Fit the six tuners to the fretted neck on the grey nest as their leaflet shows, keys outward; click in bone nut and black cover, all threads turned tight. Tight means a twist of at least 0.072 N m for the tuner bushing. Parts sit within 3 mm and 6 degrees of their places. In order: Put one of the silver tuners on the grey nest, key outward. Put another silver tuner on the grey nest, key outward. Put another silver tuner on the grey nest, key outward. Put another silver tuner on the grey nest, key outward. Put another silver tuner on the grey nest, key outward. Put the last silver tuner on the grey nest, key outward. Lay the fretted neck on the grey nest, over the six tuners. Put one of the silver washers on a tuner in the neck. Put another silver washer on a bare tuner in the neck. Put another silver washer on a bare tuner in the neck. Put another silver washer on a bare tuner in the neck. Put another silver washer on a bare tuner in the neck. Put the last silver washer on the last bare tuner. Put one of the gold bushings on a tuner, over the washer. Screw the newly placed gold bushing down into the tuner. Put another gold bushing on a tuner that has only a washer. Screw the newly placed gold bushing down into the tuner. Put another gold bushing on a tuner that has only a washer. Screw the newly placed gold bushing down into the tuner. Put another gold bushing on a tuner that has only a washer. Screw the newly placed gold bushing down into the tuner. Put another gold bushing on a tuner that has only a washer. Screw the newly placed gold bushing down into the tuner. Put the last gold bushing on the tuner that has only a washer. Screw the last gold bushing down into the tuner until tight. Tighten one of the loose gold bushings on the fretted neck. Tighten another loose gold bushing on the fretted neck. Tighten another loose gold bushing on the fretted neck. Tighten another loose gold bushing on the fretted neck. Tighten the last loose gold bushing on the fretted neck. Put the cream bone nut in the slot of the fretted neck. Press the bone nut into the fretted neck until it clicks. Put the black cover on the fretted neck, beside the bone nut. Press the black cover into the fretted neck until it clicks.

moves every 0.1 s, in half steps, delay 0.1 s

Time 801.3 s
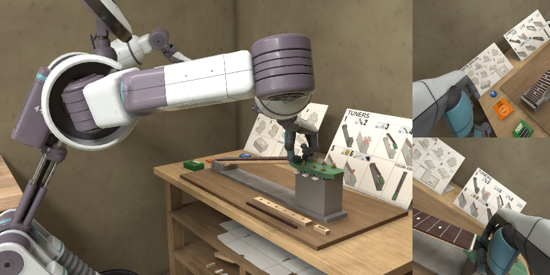C513 R575597585507600504586492550007t524536633i527573636m509555592e537514458 L478552720500600500407500464041t521484647i522399648m509446593e346537717

Rm500500496
Rm500500496
Rm500500496
hold
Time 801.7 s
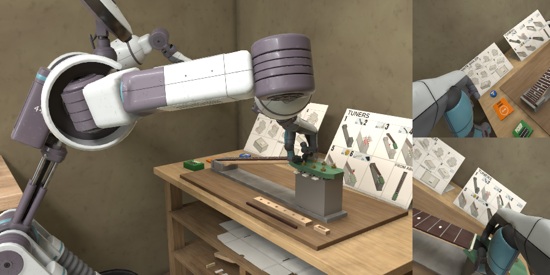C513 R575597584507600504586492550007t524537633i527573636m509555587e537514458 L478552720500600500407500464041t521484647i522399648m509446593e346537717

Rm500500497
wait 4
R500500502
R500498502
R500496502
R500494502
hold
